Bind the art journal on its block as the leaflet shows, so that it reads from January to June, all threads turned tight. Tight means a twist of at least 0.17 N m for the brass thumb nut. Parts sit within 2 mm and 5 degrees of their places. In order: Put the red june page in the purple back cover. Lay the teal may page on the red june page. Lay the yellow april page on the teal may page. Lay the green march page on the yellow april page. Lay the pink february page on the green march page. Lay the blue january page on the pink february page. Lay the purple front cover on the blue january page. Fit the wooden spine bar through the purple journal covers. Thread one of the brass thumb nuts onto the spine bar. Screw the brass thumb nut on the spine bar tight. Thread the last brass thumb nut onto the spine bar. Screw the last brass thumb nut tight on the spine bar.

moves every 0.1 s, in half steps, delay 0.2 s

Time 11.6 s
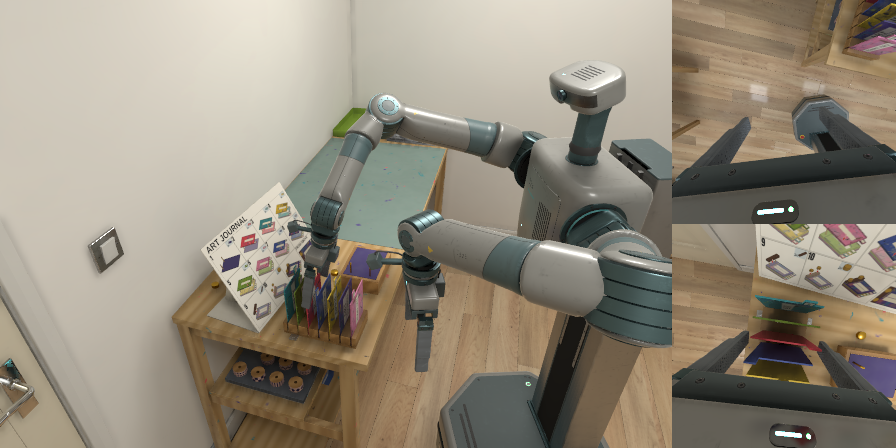C533 R472720509482598506533500595128e526615569 L530683424500600500499500600128e583596360

hold
hold
R502492502
R502464502
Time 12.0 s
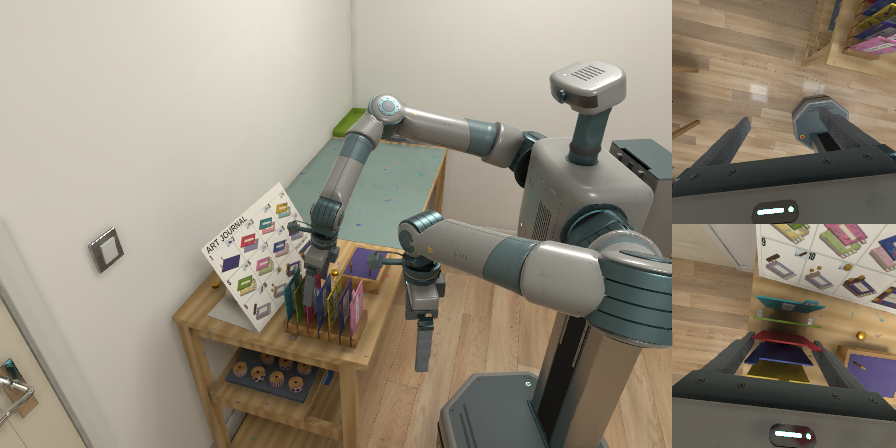C533 R472720508482598506533500595107e526616569 L530683424500600500499500600128e583596360

R502430502
R504394502
R504374502
R504362502e526436506
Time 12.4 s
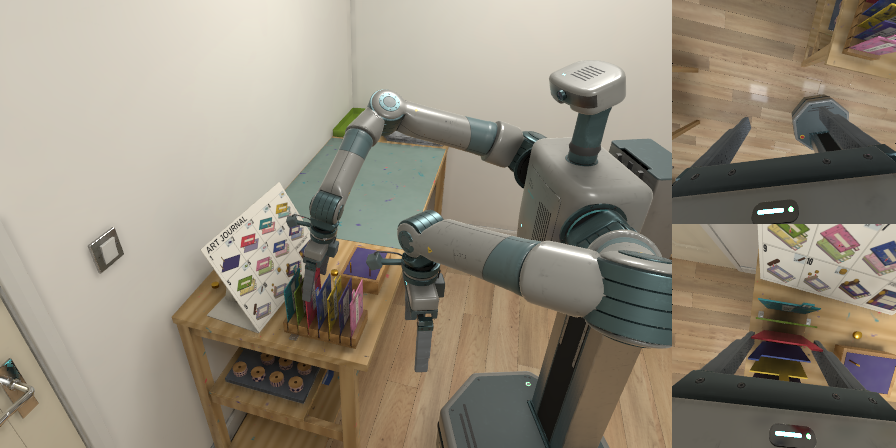C533 R472713508482598506532500595107e527613570 L529683424500600500499500600128e583596360

R502360502e528436504
R501370506496504498500e525446508
R499382514490508495500e522460520
R497408530481516490500
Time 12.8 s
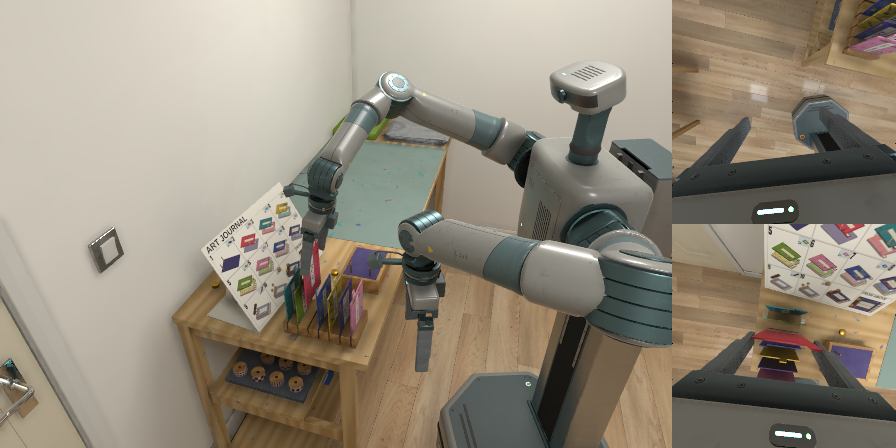C533 R472690508482598506532500595107e531602572 L530683424500600500499500600128e583596360

R498430544473522488500
R505452557467526485500
R510464565465528483500
R520478572463528483500
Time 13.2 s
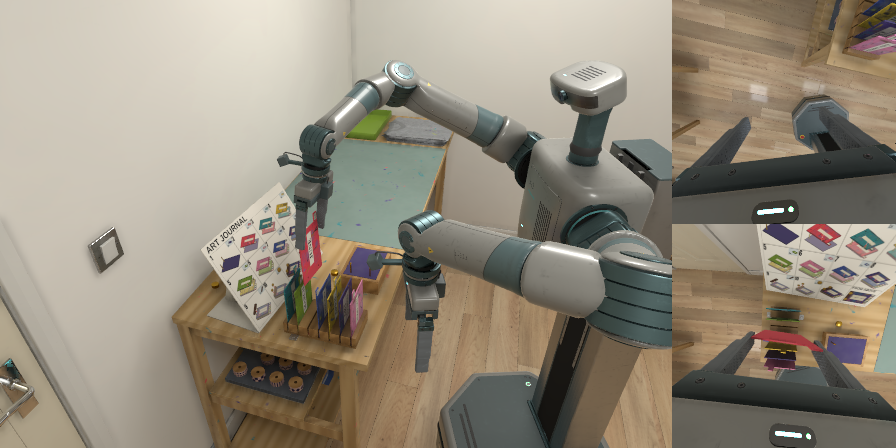C533 R472675513487599496542509590107e535596579 L530683424500600500499500600128e583596360

R526488574463528483500
R530498577463526483500
R532506577465526483500e534542615
R533514579465528483500e540546614
